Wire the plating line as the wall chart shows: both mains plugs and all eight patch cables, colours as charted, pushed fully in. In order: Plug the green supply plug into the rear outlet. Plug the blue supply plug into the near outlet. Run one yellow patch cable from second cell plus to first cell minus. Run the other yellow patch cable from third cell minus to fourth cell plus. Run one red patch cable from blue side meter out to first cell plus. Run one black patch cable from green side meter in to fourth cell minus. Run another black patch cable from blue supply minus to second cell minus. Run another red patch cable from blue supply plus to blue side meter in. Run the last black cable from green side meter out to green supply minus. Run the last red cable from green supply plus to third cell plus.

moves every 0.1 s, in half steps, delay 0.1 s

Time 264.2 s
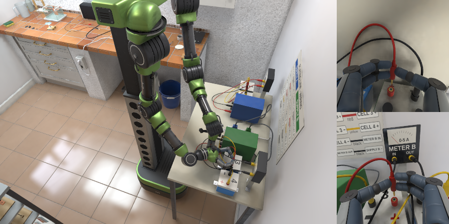C549 R574754389594500465465500406005t500489627i512511630m488511630e466706443 L552785431495599489534512593005t500511627i512489630m488489630e526699499

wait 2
R499500502 L499498502498502499500
R499502502 L502496501
R499508502 L506496500
R501512503 L512494498500502500500
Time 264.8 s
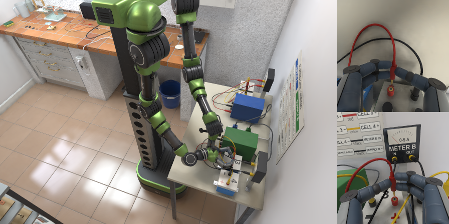C549 R574754389594500465465500406005t500489627i512511630m488511630e466706443 L552785431495599488534513593005t500512627i512489630m488489630e525699499

R501514503 L514494497501504498500
R501514503 L514494497
R499514502 L512496496
R499514502 L512496496
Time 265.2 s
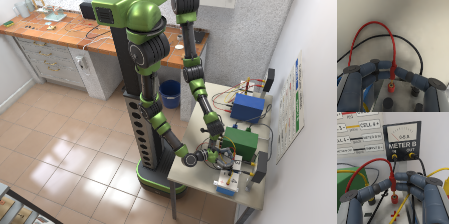C549 R574756389594500465465500406005t500489627i512511630m488511630e467706442 L554784430495599488536512592005t500512627i512489630m488489630e526699499

R499514502 L515498495498500499500
R498518504 L517498496
R498520504 L519498495
R498524504 L522498494
